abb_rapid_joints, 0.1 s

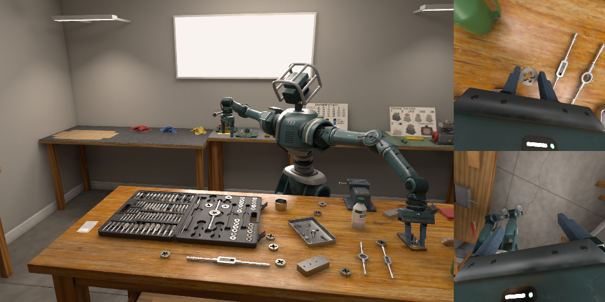R joints 137 88 -111 126 107 -109 41, 301 -368 241, 0 1 -100, 0 -100 -1, 110. L joints 36 103 -85 42 141 -51 163, 154 862 78, 20 27 -94, 82 -58 1, 37. Torso joints 452. Base. Camera 1250 1486 756, -43 -85 -29, -89 46 -1
T_ROB_R: MoveAbsJ [136.5,88.0,-110.9,126.1,107.2,-109.2,40.9], vmax, fine, tool0;
T_ROB_R: g_MoveTo 110.0;
T_ROB_L: MoveAbsJ [36.5,102.8,-84.7,42.2,141.2,-50.6,163.0], vmax, fine, tool0;
T_ROB_L: g_MoveTo 36.7;
Set_torso [451.7];
Set_base [0.0,0.0,0.0];

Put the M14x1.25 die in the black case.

T_ROB_L: MoveAbsJ [35.7,104.6,-81.5,43.1,139.0,-52.6,164.0], vmax, fine, tool0;
T_ROB_L: g_MoveTo 26.8;
Set_base [0.2,-0.1,0.0];
